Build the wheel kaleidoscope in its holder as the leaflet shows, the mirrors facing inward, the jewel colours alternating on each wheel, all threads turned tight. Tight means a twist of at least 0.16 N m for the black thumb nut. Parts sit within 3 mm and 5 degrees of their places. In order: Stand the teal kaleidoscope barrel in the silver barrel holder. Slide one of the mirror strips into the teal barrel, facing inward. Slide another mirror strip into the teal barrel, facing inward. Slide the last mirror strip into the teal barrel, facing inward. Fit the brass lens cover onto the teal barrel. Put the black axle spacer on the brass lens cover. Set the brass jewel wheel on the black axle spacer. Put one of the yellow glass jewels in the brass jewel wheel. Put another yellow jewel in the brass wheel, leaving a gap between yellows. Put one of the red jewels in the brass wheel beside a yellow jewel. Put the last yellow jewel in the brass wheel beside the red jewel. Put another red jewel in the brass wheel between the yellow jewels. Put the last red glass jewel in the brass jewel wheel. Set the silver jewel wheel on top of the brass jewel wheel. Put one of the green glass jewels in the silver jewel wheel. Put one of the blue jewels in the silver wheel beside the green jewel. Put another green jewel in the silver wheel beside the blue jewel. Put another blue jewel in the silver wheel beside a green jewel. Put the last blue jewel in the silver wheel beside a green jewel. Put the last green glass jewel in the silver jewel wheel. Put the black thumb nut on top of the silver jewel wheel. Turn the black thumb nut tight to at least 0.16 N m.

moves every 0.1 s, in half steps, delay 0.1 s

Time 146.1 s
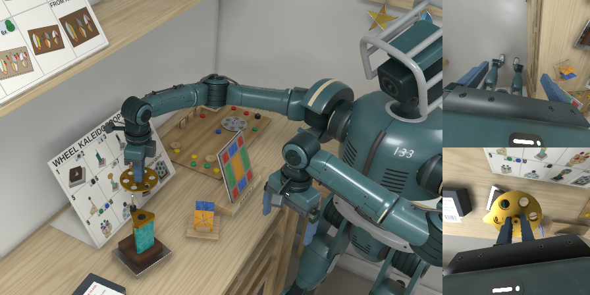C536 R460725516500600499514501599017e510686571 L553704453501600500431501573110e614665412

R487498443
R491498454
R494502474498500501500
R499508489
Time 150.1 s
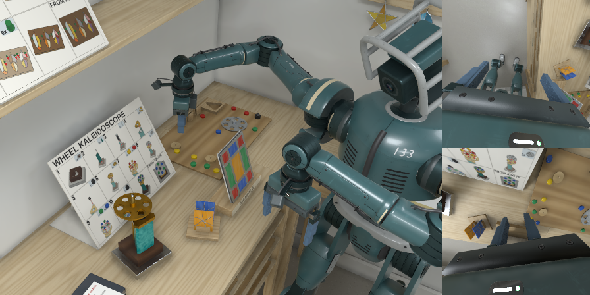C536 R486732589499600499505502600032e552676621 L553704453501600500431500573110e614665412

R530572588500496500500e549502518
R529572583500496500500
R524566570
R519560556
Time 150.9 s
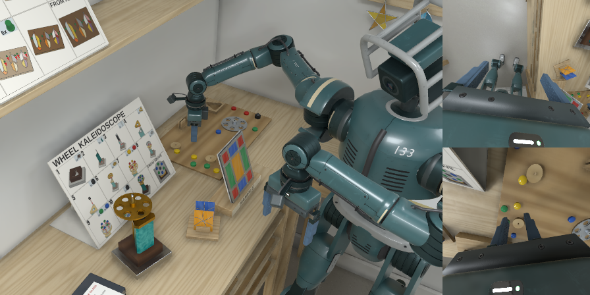C536 R495761615499600498503502600032e564677626 L553704453501600500431500573110e614665412

R501558502e481518495
R500554500e481522495
R498540500 L500500500
R500526500
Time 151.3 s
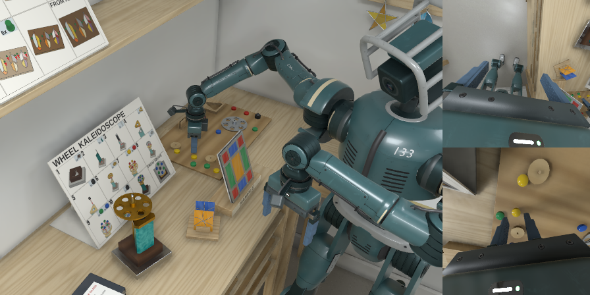C536 R496773616499600498503502600032e560680625 L553704453501600500431500573110e614665412

R500512500
hold
hold
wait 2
R502512499
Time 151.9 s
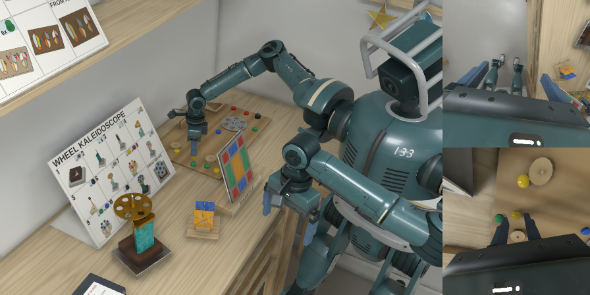C536 R495776616499600498503502600032e558681624 L553704453501600500431500573110e614665412

R502524499
R500526500
R500522500
R500514500
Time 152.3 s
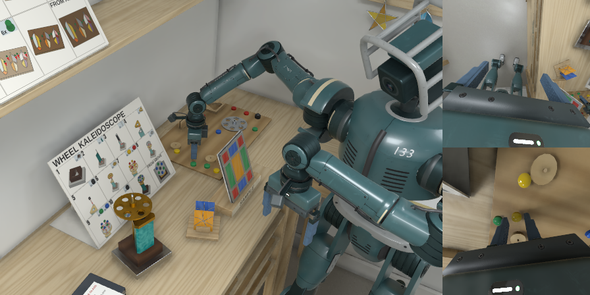C536 R496780615499600498503502600032e557682624 L553704453501600500431500573110e614665412

R500508500
hold
hold
R500500500500500500485
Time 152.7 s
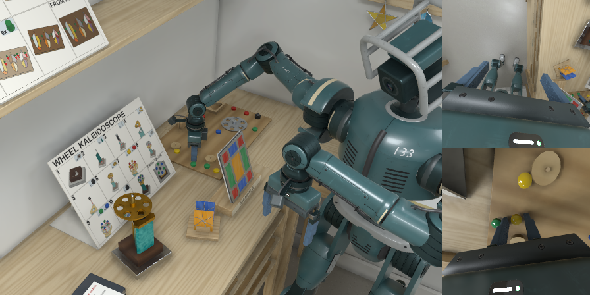C536 R496782615499600498503502600032e555682623 L553704453501600500431500573110e614665412

hold
hold
hold
R500500500500500500494
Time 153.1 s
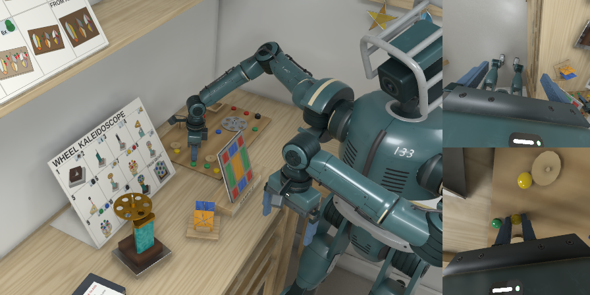C536 R496782615499600498503502600021e555682623 L553704453501600500431500573110e614665412

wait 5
R500500502
hold
hold
hold
R500484500
R500464500
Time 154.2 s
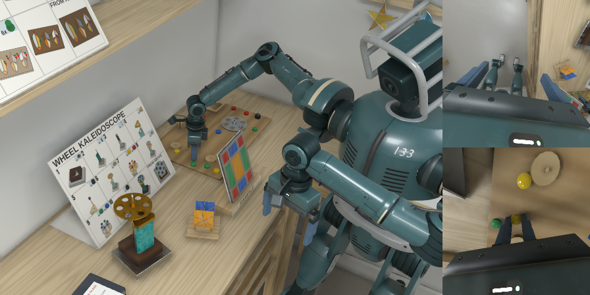C536 R496782616499600498503502600021e555682623 L553704453501600500431500573110e614665412

R500436500
R499412496
R493404471500502498500e525480506
R485408445500504498500e508490502
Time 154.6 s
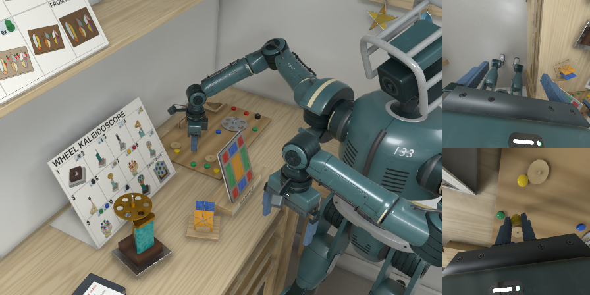C536 R495769615499600498503502600021e561679625 L553704453501600500431501573110e614665412

R477426420500506498500
R471444402500508500500
R471454394500508500500
R471454394500506500500
